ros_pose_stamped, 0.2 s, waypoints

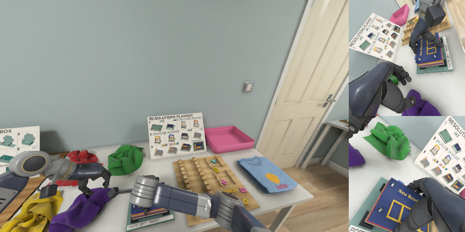R 473 33 72, 0 3 -100, 100 -8 0, 96, tips 15 -14 122, 22 105 125, 4 105 125, -13 106 121, -28 98 106. L 491 219 154, 0 0 -100, -50 87 0, 34, tips 15 -22 124, 24 -71 126, 6 -71 125, -10 -40 66, -21 -39 60. Base. Head -12 24. Camera 124 -18 615, 89 -19 -41, -21 -98 0
right_pose: {position: {x: 0.4727, y: 0.0327, z: 0.0724}, orientation: {x: -0.736, y: -0.677, z: -0.011, w: 0.009}}
right_gripper: {position: 0.0960}
right_thumb: {thumb_x: 0.0153, thumb_y: -0.0144, thumb_z: 0.1223}
right_index: {index_x: 0.0216, index_y: 0.1046, index_z: 0.1245}
right_middle: {middle_x: 0.0041, middle_y: 0.1046, middle_z: 0.1253}
right_ring: {ring_x: -0.0126, ring_y: 0.1064, ring_z: 0.1212}
right_little: {little_x: -0.0278, little_y: 0.0979, little_z: 0.1056}
left_pose: {position: {x: 0.4910, y: 0.2192, z: 0.1541}, orientation: {x: -0.260, y: 0.966, z: 0.000, w: 0.002}}
left_gripper: {position: 0.0341}
left_thumb: {thumb_x: 0.0146, thumb_y: -0.0222, thumb_z: 0.1242}
left_index: {index_x: 0.0240, index_y: -0.0713, index_z: 0.1255}
left_middle: {middle_x: 0.0061, middle_y: -0.0713, middle_z: 0.1254}
left_ring: {ring_x: -0.0096, ring_y: -0.0401, ring_z: 0.0662}
left_little: {little_x: -0.0211, little_y: -0.0389, little_z: 0.0599}
base: {forward: 0.0000, left: 0.0000, turn_left: 0.000}
head: {pan: -0.210, tilt: 0.420}

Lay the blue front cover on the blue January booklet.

right_pose: {position: {x: 0.4727, y: 0.0326, z: 0.0728}, orientation: {x: -0.736, y: -0.676, z: -0.010, w: 0.005}}
right_thumb: {thumb_x: 0.0145, thumb_y: -0.0231, thumb_z: 0.1174}
right_index: {index_x: 0.0217, index_y: 0.1145, index_z: 0.1190}
right_middle: {middle_x: 0.0041, middle_y: 0.1150, middle_z: 0.1204}
right_ring: {ring_x: -0.0127, ring_y: 0.1160, ring_z: 0.1161}
right_little: {little_x: -0.0279, little_y: 0.1085, little_z: 0.0991}
left_pose: {position: {x: 0.4910, y: 0.2191, z: 0.1541}, orientation: {x: -0.262, y: 0.965, z: 0.001, w: 0.000}}
left_gripper: {position: 0.0339}
left_thumb: {thumb_x: 0.0147, thumb_y: -0.0223, thumb_z: 0.1242}
left_index: {index_x: 0.0239, index_y: -0.0709, index_z: 0.1255}
left_middle: {middle_x: 0.0061, middle_y: -0.0714, middle_z: 0.1253}
left_ring: {ring_x: -0.0096, ring_y: -0.0401, ring_z: 0.0663}
left_little: {little_x: -0.0208, little_y: -0.0389, little_z: 0.0599}
base: {forward: -0.0003, left: 0.0000, turn_left: 0.000}
head: {pan: -0.210, tilt: 0.418}
